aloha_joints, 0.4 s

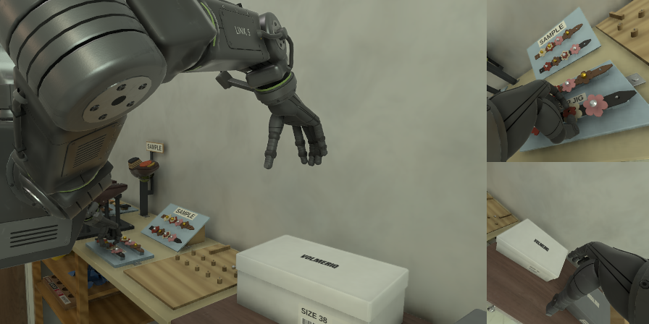R joints 36 121 -12 124 111 -64 26, 372 -372 419, 0 0 -100, 100 0 0, 81, tips 13 -10 103, 18 89 104, 3 90 105, -11 90 102, -24 88 86. L joints 79 91 -118 114 28 -32 80, 406 428 32, 2 -10 -99, -96 -28 1, 7, tips 15 -25 91, 15 -52 92, 6 -37 57, -8 -35 50, -18 -34 46. Torso joints 759. Base. Camera -104 -767 494, 68 72 -13, 73 -68 2
[1.374, 1.593, -2.052, 1.993, 0.487, -0.552, 1.404, 0.09, 0.015, -0.025, 0.091, 0.015, -0.052, 0.092, 0.006, -0.037, 0.057, -0.008, -0.035, 0.050, -0.018, -0.034, 0.046, 0.636, 2.111, -0.204, 2.162, 1.942, -1.117, 0.451, 1.00, 0.013, -0.010, 0.103, 0.018, 0.089, 0.104, 0.003, 0.090, 0.105, -0.011, 0.090, 0.102, -0.024, 0.088, 0.086, 0.759, 0.000, 0.000, 0.000]

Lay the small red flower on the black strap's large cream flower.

[1.366, 1.583, -2.058, 1.983, 0.465, -0.546, 1.428, 0.05, 0.015, -0.027, 0.090, 0.015, -0.050, 0.091, 0.006, -0.037, 0.057, -0.008, -0.035, 0.050, -0.018, -0.034, 0.046, 0.635, 2.111, -0.203, 2.162, 1.942, -1.117, 0.452, 1.00, 0.013, -0.010, 0.103, 0.018, 0.089, 0.104, 0.003, 0.090, 0.105, -0.011, 0.090, 0.102, -0.024, 0.088, 0.086, 0.759, 0.000, 0.000, 0.000]
